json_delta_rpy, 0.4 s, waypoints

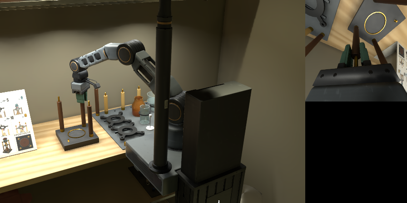R 574 244 191, 0 0 -100, -68 73 0, 21. Base. Camera -929 735 880, 78 -47 -41, -51 -86 2

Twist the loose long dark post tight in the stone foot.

{"arm": {"position": {"x": 0.0, "y": 0.1, "z": -0.1}, "rotation": {"roll": -0.1, "pitch": 0.0, "yaw": 4.8}, "grip": 0.39}}
